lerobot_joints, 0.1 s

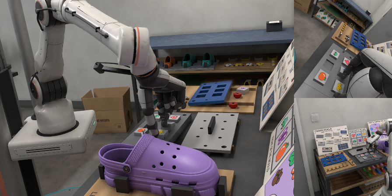R joints 52 30 79 -2 109 -156, 477 -353 855, 0 0 -100, 44 90 0, 24, tips 21 35 176, 22 99 178, 9 61 104, -14 57 88, -31 57 81. Torso joints 333. Base. Camera 482 -1199 1224, -4 95 -31, 99 0 -11
{"j1.pos": 51.9, "j2.pos": 29.6, "j3.pos": 79.0, "j4.pos": -2.0, "j5.pos": 108.7, "j6.pos": -156.3, "grip.pos": 18, "thumb_x.pos": 21.2, "thumb_y.pos": 34.8, "thumb_z.pos": 176.3, "index_x.pos": 21.6, "index_y.pos": 99.1, "index_z.pos": 177.8, "middle_x.pos": 8.7, "middle_y.pos": 61.2, "middle_z.pos": 103.7, "ring_x.pos": -14.1, "ring_y.pos": 57.4, "ring_z.pos": 88.5, "little_x.pos": -31.2, "little_y.pos": 56.9, "little_z.pos": 81.1, "t1.pos": 333.2, "forward.pos": 0.0, "left.pos": 0.0, "turn_left.pos": 0.0}

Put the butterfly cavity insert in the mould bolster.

{"j1.pos": 50.7, "j2.pos": 27.4, "j3.pos": 80.7, "j4.pos": 1.3, "j5.pos": 105.2, "j6.pos": -149.7, "grip.pos": 18, "thumb_x.pos": 21.3, "thumb_y.pos": 34.5, "thumb_z.pos": 176.3, "index_x.pos": 21.2, "index_y.pos": 99.6, "index_z.pos": 177.7, "middle_x.pos": 8.7, "middle_y.pos": 61.5, "middle_z.pos": 105.4, "ring_x.pos": -14.1, "ring_y.pos": 57.4, "ring_z.pos": 90.8, "little_x.pos": -30.2, "little_y.pos": 56.9, "little_z.pos": 83.1, "t1.pos": 333.2, "forward.pos": 0.0, "left.pos": -0.2, "turn_left.pos": 0.0}
